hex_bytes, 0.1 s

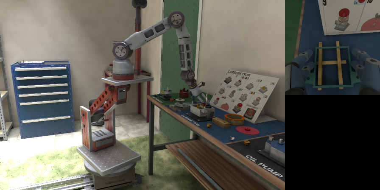R 442 445 1515, 50 85 17, 32 0 -95, 101, tips 18 -59 147, 18 58 147, -18 59 147, -18 -59 147. Base. Camera 473, 0 25 97, 100 -1 0

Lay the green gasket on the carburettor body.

8008008008008008004BA80083980780078880680079380680086D806800800800
